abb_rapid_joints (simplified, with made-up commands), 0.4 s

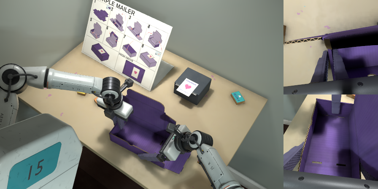R joints 102 38 -111 90 -40 47 -62, 507 -26 19, -1 72 -70, 100 1 0, 120. L joints 122 23 -122 92 -66 71 -122, 506 121 36, 11 3 -99, 1 -100 -3, 14. Torso joints 197. Base. Camera -15 -336 1087, 52 34 -78, 54 -84 -1
T_ROB_R: MoveAbsJ [101.9,38.1,-111.2,89.8,-39.7,46.9,-62.2], v10, fine, tool0;
T_ROB_R: g_MoveTo 120.1;
T_ROB_L: MoveAbsJ [122.5,22.6,-122.1,91.8,-65.8,71.3,-121.6], v10, fine, tool0;
T_ROB_L: g_MoveTo 13.6;
Set_torso [196.8];
Set_base [0.0,0.0,0.0];

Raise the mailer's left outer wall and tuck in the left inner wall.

T_ROB_R: MoveAbsJ [102.4,37.9,-111.6,89.7,-40.1,47.2,-61.7], v10, fine, tool0;
T_ROB_R: g_MoveTo 115.7;
T_ROB_L: MoveAbsJ [121.3,22.0,-122.6,91.9,-66.8,70.5,-120.8], v40, fine, tool0;
T_ROB_L: g_MoveTo 13.1;
